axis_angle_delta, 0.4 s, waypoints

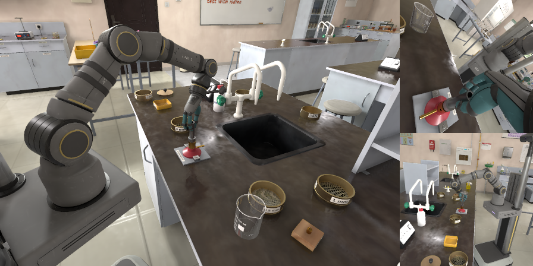R 449 -60 123, 0 0 -100, -100 -8 0, 13, tips 13 26 104, 20 52 105, 5 52 104. Camera -62 -490 503, 68 52 -52, 62 -78 2

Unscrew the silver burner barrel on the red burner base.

position: -0.1 0.0 0.4; rotation: 0.00 0.00 1.00 53.7; gripper: 0.0; thumb: 0.0 1.5 -0.5; index: -0.1 -0.5 -0.2; middle: 0.0 -0.5 -0.2
